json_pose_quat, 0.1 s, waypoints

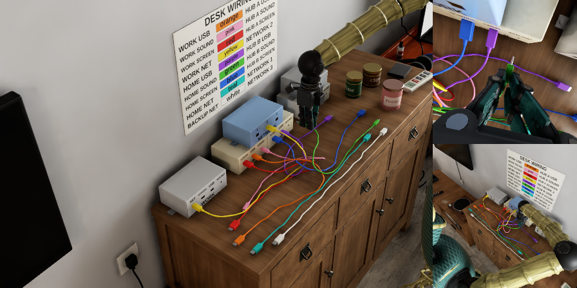R 670 -87 85, 0 0 -100, 1 -100 0, 10. Camera -135 1241 1211, 54 -57 -62, -76 -65 -6
{"arm": {"position": [0.670, -0.087, 0.085], "rotation": [0.001, -1.000, -0.003, -0.002], "gripper": 0.010}}

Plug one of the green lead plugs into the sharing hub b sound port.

{"arm": {"position": [0.691, -0.096, 0.055], "rotation": [-0.001, -1.000, -0.004, -0.004], "gripper": 0.000}}
